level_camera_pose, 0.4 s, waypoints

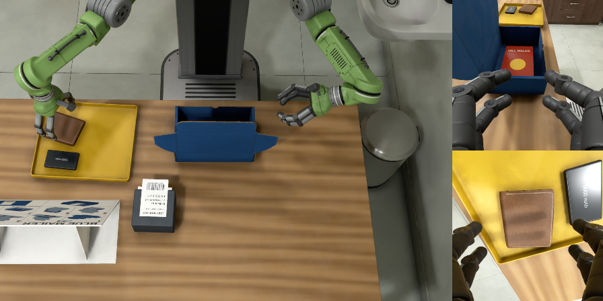R -453 1492 744, 1 100 0, -33 0 -94, 110, tips 18 -63 147, 18 63 147, -18 63 147, -18 -63 146. L 230 1427 757, -88 47 -2, -1 1 100, 40, tips 18 28 146, 18 -28 147, -18 -28 147, -18 28 147. Base. Camera 2399, 4 92 40, 100 -4 0
R387873436501600500467500406110t500500500i500500500m500500500r500500500 L558857439412547498499501600040t500500500i500500500m500500500r500500500 B500500500

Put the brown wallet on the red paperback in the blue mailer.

R387878436500600500467500406107t500502500i500498500r500503500 L558857439412547498499501600039
